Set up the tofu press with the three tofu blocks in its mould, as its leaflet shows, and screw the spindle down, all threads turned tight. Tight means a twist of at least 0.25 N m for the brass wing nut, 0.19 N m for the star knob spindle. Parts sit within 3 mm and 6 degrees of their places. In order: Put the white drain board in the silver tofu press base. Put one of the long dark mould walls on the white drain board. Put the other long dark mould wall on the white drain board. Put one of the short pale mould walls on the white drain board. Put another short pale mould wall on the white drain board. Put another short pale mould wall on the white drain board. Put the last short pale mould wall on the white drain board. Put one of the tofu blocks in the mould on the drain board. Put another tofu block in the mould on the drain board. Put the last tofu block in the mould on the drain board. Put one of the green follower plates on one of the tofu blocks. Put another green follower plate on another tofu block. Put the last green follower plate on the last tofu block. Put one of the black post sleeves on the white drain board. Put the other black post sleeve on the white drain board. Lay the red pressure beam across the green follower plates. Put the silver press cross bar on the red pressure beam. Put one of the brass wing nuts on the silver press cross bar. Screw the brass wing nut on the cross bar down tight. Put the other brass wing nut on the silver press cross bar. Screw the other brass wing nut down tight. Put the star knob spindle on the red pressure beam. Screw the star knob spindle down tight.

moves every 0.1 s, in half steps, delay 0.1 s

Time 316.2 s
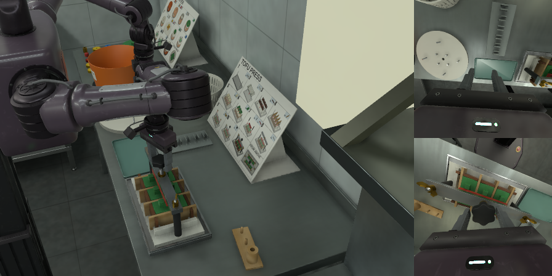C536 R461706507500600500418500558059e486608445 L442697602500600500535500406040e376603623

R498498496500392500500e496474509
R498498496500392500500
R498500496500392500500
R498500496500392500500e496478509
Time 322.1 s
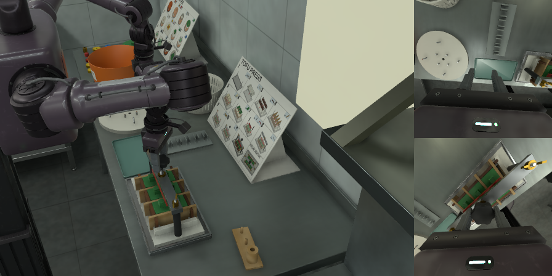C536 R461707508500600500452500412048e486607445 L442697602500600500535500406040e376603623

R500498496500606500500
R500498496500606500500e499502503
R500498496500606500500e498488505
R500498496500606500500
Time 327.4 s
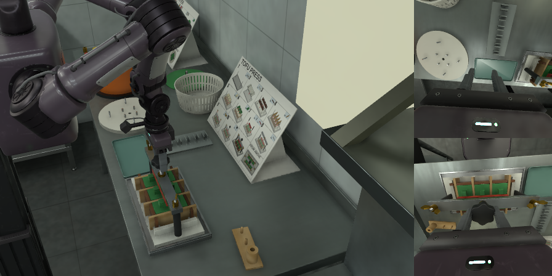C536 R461707508500600500462500593048e474580460 L442697602500600500535500406040e376603623

R498500496500592500500
R498500496500608500500
R498500496500608500500
R498500496500608500500
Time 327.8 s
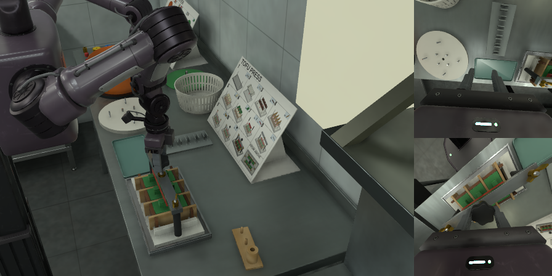C536 R461707508500600500537500593048e478586455 L442697602500600500535500406040e376603623

R500500496500608500500e512524489
R500500496500608500500
R500500496500604500500
R500500496500578500500
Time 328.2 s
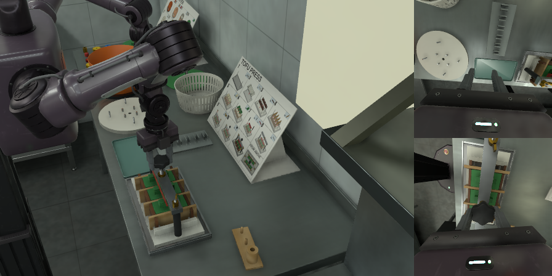C536 R461707508500600500593500537048e481591452 L442697602500600500535500406040e376603623

R500500496500550500500
R500500496500538500500
R498500496500536500500
R498500496500536500500
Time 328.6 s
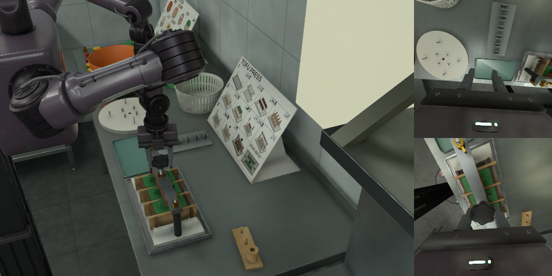C536 R461707508500600500600500504048e482594451 L442697602500600500535500406040e376603623

R500500496500540500500
R500500496500566500500e504512498
R500500496500588500500
R500500496500574500500
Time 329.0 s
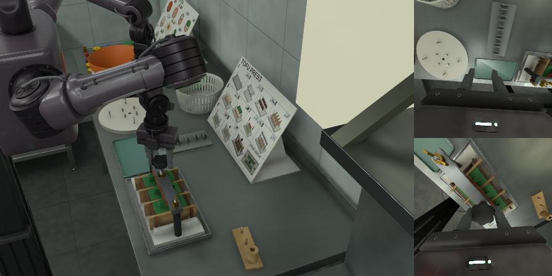C536 R461707508500600500590500456048e483597449 L442697602500600500535500406040e376603623

R500500496500550500500
R500500496500538500500
R500500496500536500500
R500500496500536500500
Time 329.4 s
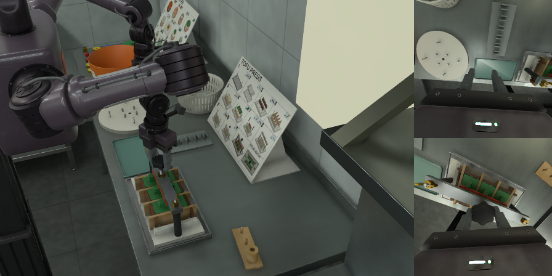C536 R461707508500600500570500429048e484600448 L442697602500600500535500406040e376603623

R500500496500542500500
R500500496500566500500e502508499
R500500496500592500500
R500500496500606500500
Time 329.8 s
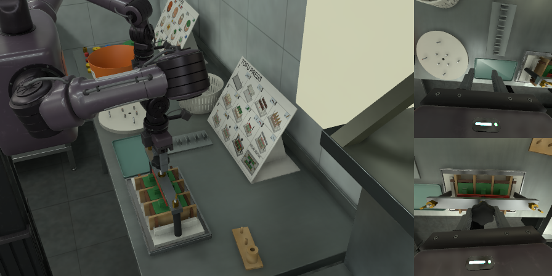C536 R461707508500600500527500404048e485602447 L442697602500600500535500406040e376603623

R500500496500604500500
R500500496500578500500
R500500496500550500500
R500500496500538500500e499502503
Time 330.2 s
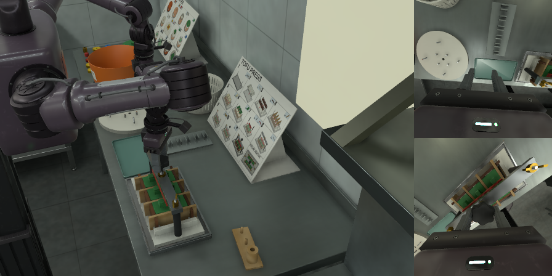C536 R461707508500600500467500405048e486607445 L442697602500600500535500406040e376603623

R500500496500536500500
R500500496500536500500
R500500496500540500500
R500500496500566500500
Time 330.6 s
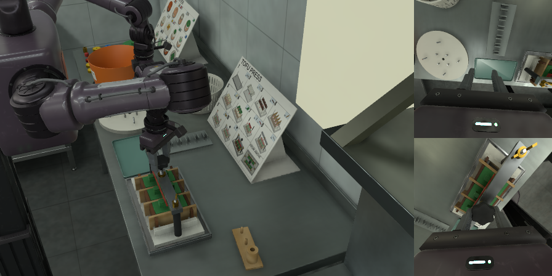C536 R461707508500600500442500419048e486608445 L442697602500600500535500406040e376603623

R500500496500594500500
R500500496500606500500e502502499
R500500496500602500500e498486505
R500500496500578500500
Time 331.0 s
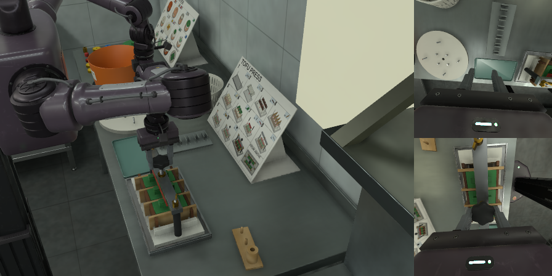C536 R461707508500600500402500481048e486609445 L442697602500600500535500406040e376603623

R500500496500550500500
R500500496500538500500
R500500496500536500500
R500500496500536500500
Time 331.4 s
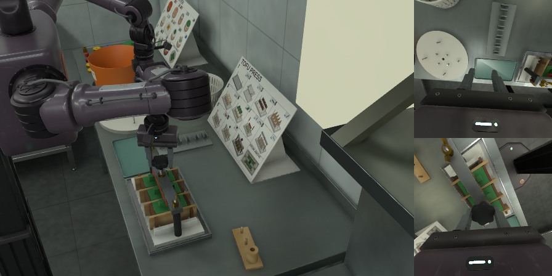C536 R461707508500600500401500515048e486611444 L442697602500600500535500406040e376603623

R500500496500540500500e499496503
R500500496500566500500e497484511
R500500496500586500511
R500500496500560500500
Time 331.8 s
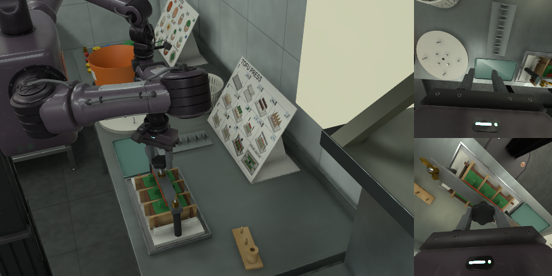C536 R461707508500600500419500559048e486610444 L442697602500600500535500406040e376603623

hold
hold
hold
hold
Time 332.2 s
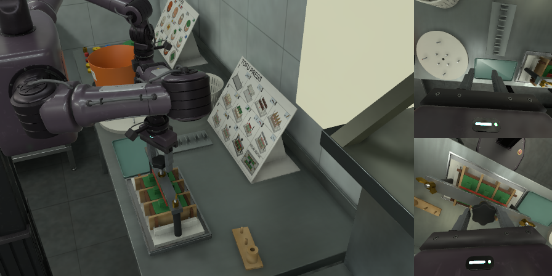C536 R461707507500600500425500566059e486611444 L442697602500600500535500406040e376603623

R497498499500492500500
R497498499500454500500e500484504
R497498499500412500500
R499498498502396499500
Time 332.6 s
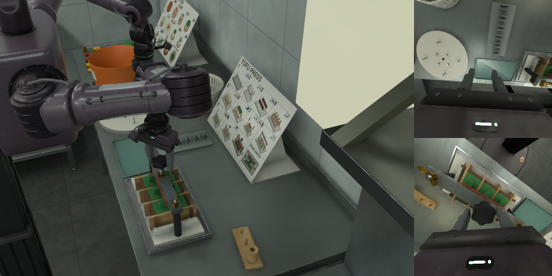C536 R461707508500600500407500536059e486608445 L442697602500600500535500406040e376603623

R498500496500392500500e497476506
R498498496500392500500
R498498496500392500500
R498500496500392500500e495474512
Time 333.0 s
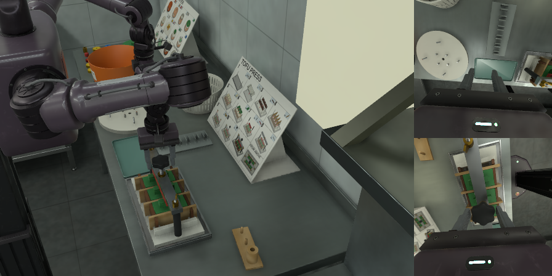C536 R461707507499600500410499456059e485604447 L442697602500600500535500406040e376603623

R499500498502392499500
R499498498502392499500
R498498496500392500500
R498498496500390500500e491472516
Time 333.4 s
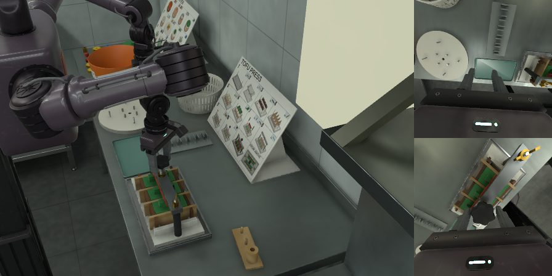C536 R461707507500600500472500404059e484599449 L442697602500600500535500406040e376603623

R499498498500390500500
R499500498500392500500
R498500496500394500500
R498498496500392500500e490474515
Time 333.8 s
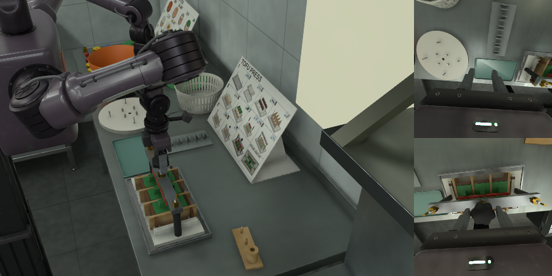C536 R461707507500600499552499415059e482593452 L442697602500600500535500406040e376603623

R498498496500392500500
R499500498500392500500e488472516
R499500498501390502500
R498498496501390502500
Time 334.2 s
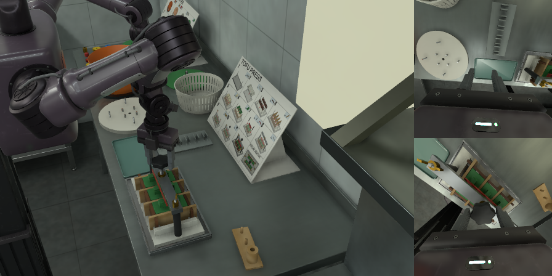C536 R461707508500600499598500482059e479587456 L442697602500600500535500406040e376603623

R498498496502392499500
R499498498502392499500e495492507
R498500496500392500500
R501500497500392500500e501502502
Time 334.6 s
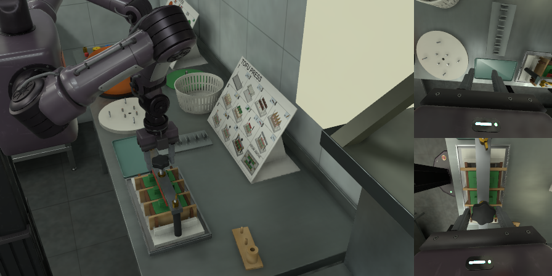C536 R461707507500600500580500561059e477583458 L442697602500600500535500406040e376603623

R499498498500394500500
R499498498500394500500e502504499
R498498496500392500500
R498500496500390500500
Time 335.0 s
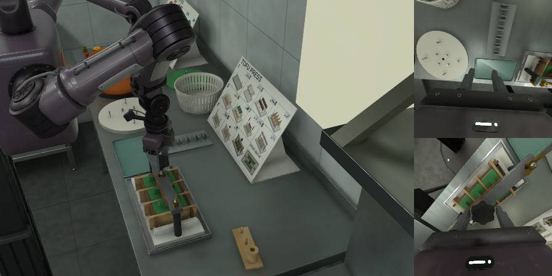C536 R461707507500600500509500600059e477583458 L442697602500600500535500406040e376603623

R499500498500398500500
R499498498500438500500
R499498498500480500500
hold
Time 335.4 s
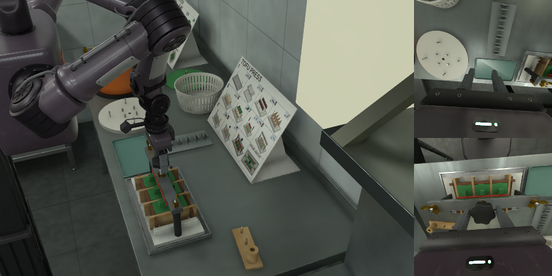C536 R461707508500600500461500592059e474580460 L442697602500600500535500406040e376603623

R500500496500500500480
hold
hold
hold
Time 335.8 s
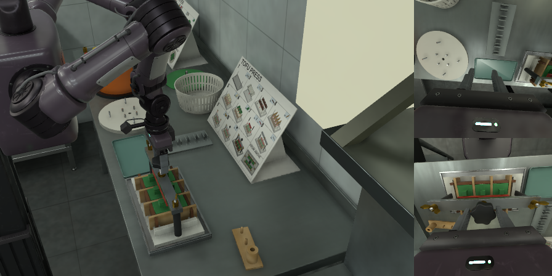C536 R461707507500600500461500592052e474580460 L442697602500600500535500406040e376603623

hold
hold
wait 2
R498498496500546500500
R498498496500594500500
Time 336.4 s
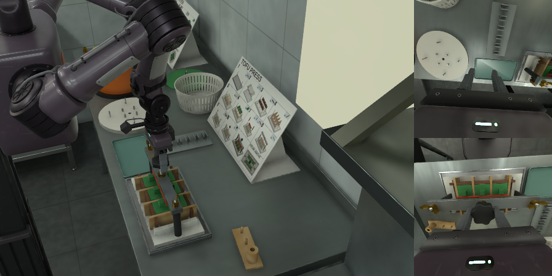C536 R461707508500600500466500594048e475581459 L442697602500600500535500406040e376603623

R498498496500608500500
R498498496500608500500
R498498496500608500500
R498498496500608500500
